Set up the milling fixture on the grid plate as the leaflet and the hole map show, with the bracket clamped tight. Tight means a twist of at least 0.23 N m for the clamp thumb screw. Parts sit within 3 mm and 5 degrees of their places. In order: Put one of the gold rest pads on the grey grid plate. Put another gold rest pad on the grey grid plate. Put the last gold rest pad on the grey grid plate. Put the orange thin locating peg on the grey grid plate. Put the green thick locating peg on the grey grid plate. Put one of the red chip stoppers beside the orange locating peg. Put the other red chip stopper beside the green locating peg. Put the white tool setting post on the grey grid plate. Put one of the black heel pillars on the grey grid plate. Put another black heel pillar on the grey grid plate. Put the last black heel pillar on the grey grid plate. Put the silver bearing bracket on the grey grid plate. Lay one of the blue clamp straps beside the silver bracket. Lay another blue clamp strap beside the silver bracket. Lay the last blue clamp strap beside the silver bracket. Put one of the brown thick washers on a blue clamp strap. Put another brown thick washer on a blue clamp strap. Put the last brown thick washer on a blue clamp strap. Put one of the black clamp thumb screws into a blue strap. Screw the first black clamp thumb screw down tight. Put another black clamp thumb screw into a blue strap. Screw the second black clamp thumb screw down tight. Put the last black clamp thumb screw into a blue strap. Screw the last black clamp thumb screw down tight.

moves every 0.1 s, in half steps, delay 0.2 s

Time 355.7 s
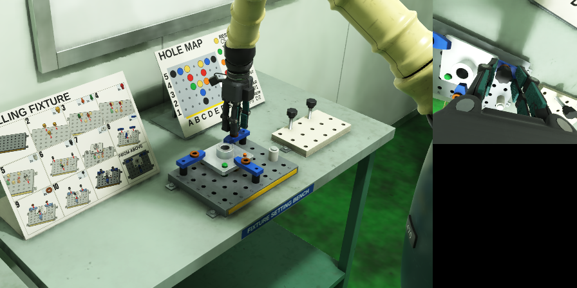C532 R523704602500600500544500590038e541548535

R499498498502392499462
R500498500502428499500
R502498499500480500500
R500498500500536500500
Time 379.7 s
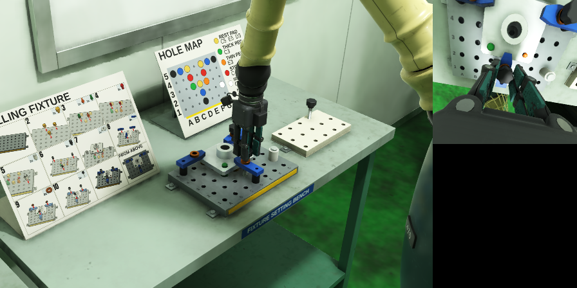C532 R530703566500600500588500548029e542538512

R501498496498614501500
R501498496500614500500e448546428
R501498496500612500500e450550429
R501498496500612500500
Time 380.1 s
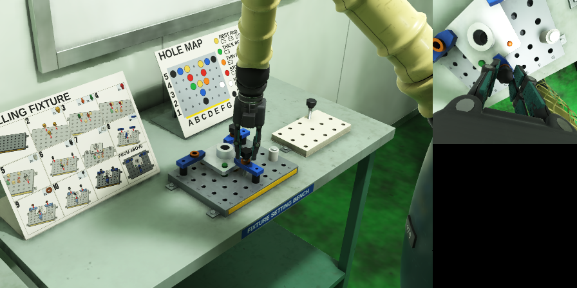C532 R530703566500600500598500478029e534544501

R501498496500614500500e459550439
R503498495500614500500e463548444
R501498496500612500500e467546451
R501498496500612500500e473544456
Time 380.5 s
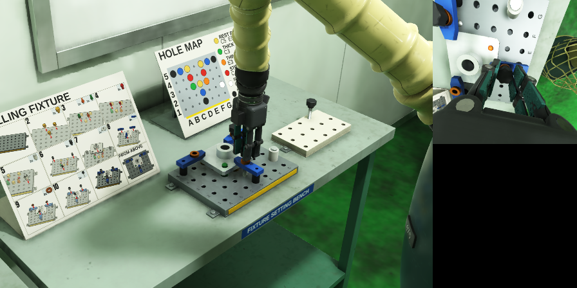C532 R530703566500600500542500409029e523556485

R501498496501612502500e476542459
R503498495501610502500
R501498496500608500500e483532470
R501498496498608501500e481538470
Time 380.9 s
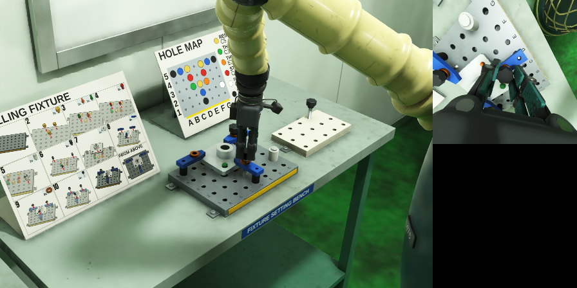C532 R530703566500600500463500407029e518564478

R501498496498592501500
R501498496500550500500
hold
hold
